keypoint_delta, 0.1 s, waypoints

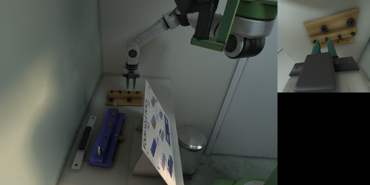R -10 669 1019, 0 100 0, -100 0 2, 26. Base. Camera 769, 3 57 82, 100 -5 0

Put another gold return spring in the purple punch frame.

R512529534500500499500500502 B500500500
